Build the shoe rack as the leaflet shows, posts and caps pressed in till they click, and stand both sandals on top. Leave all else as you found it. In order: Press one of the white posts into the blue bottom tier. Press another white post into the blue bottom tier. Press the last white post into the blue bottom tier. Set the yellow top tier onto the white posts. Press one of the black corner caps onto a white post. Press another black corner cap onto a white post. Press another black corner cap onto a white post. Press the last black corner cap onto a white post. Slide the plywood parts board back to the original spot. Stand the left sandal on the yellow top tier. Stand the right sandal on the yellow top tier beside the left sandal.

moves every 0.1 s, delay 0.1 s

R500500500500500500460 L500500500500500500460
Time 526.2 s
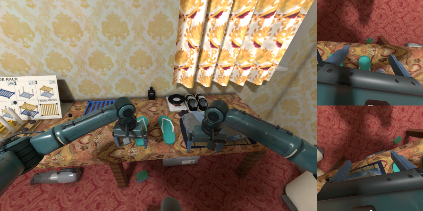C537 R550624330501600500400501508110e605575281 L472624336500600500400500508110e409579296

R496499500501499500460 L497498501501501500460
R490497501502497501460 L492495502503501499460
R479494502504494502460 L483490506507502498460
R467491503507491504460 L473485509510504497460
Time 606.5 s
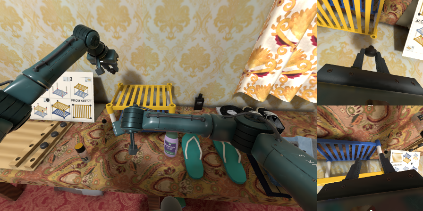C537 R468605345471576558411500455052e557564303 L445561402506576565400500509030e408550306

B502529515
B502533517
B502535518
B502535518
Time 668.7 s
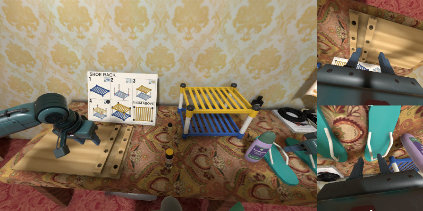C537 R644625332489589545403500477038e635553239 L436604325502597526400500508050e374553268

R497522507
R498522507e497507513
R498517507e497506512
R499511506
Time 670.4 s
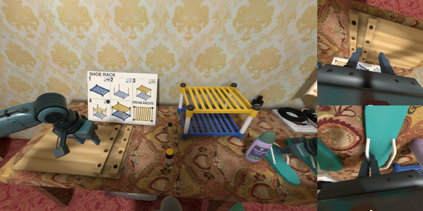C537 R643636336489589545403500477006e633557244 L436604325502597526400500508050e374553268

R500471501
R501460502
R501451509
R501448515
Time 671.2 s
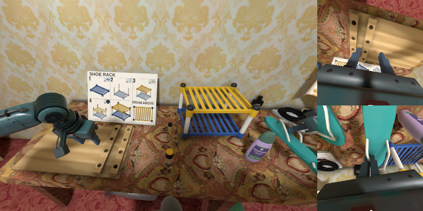C537 R643601345489588546403500476005e633550249 L436604325502597526400500508050e374553268

R500450525e491487530
R497451525
R490453527
R480460528500499500500
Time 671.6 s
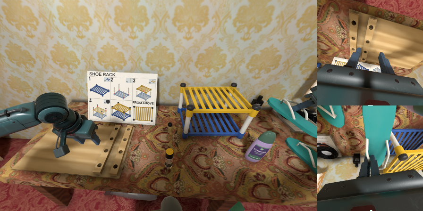C537 R643581356488589545403500476005e628544262 L436604325502597526400500508050e374553268

R467472528
R457483527
R451493525
R450499522501499500500
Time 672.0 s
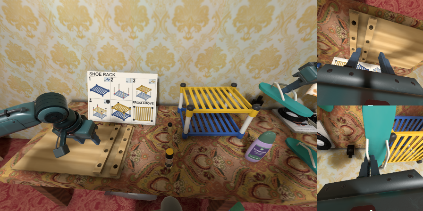C537 R628570368488589545403500475005e622542273 L436604325502597526400500508050e374553268

R449503520e488501516
R448504520e486498518
R447503520
R448504520500499501500
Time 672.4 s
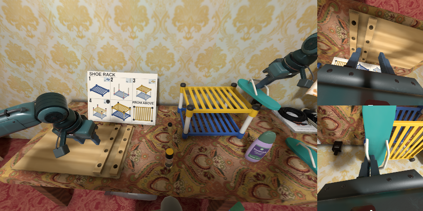C537 R607572376488588545403500474005e616542280 L436604325502597526400500508050e374553268

R448505520
R449504520
R449503520
R449503519e470496522
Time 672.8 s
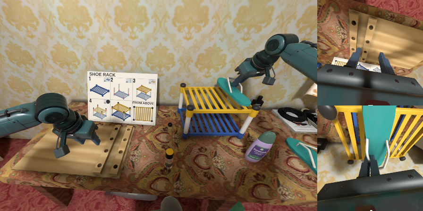C537 R585573385487588545404500474005e605542290 L436604325502597526400500508050e374553268

R452503518500499500500e469496520
R458502516e470497517
R470502512e476499513
R481501508e485497507
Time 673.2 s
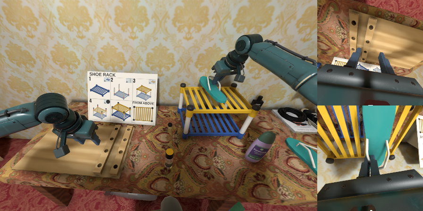C537 R566575392487588545404500473005e593541298 L436604325502597526400500508050e374553268

R491500504e493498503
R497499501
hold
hold
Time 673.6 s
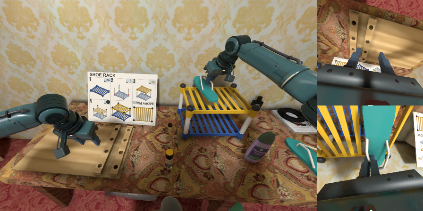C537 R563576394487588545404500473005e591541299 L436605325502597526400500508050e374553268

R500505499
R500511499
R500519500
R500524500
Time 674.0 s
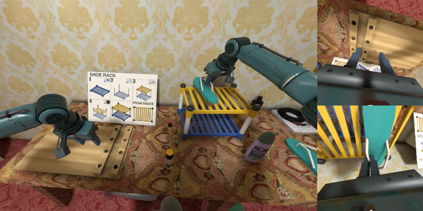C537 R563579394487588545404500473005e592543298 L436605325502597526400500508050e374553268

R500522500
R500516499
R500511500
R500509500
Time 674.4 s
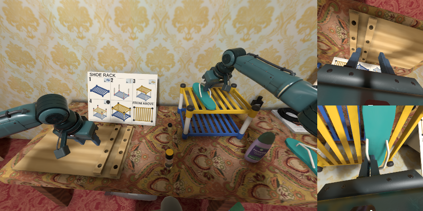C537 R563587394487588545404500473005e592547298 L436605325502597526400500508050e374553268

hold
hold
hold
R499501500500500500525
hold
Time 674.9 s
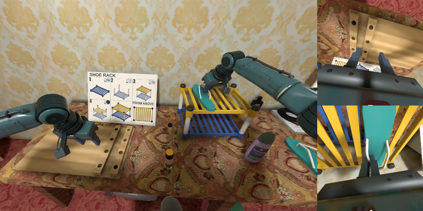C537 R563588394487588545404500473005e592548298 L436605325502597526400500508050e374553268

hold
hold
hold
hold
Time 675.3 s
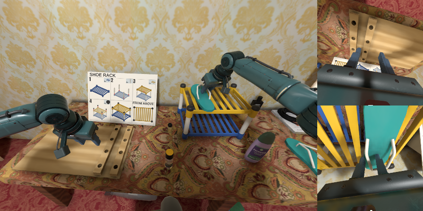C537 R563589394487588545404500473030e592548298 L436605325502597526400500508050e374553268

R501499499
R501494498
R501486496
R502474492
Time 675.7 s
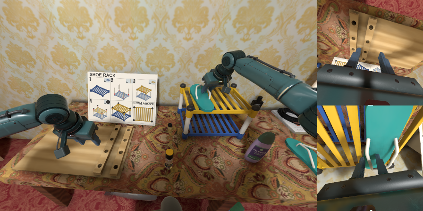C537 R563586393487588545404500473030e593547297 L436605325502597526400500508050e374553268

R506465487500500500508
R516466478500502500500
R526473469500504500500e535489477 Le500501500
R535483464500506500500e541493470
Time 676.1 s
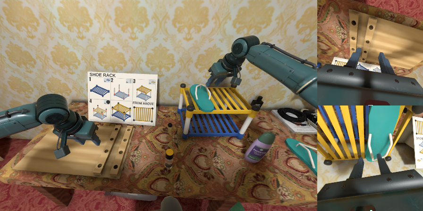C537 R569573384489588546403500476038e603542292 L436605325502597526400500508050e374553268

R538489462500506500500
R540495462499506500500
R542499463499507500500
R544506466499507500500
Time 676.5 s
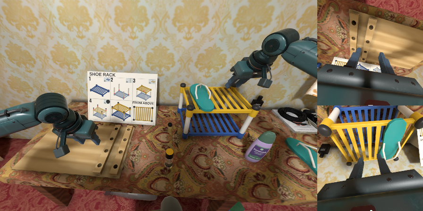C537 R586569368493588547401500485038e619541277 L436604325502597526400500508050e374553268

R545513469499507500500
R545519473499507500500
R545524477500507500500
R544528480500506500500e516504467
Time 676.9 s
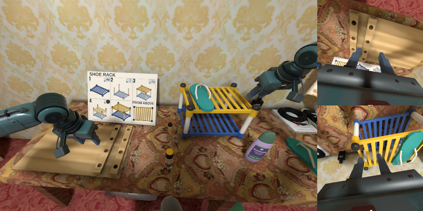C537 R604576357498588547400500495038e628545262 L436604325502597526400500508050e374553268

R544530481500506500500
R543529482500507500500
R543530482499507500500
R544529482499506500500
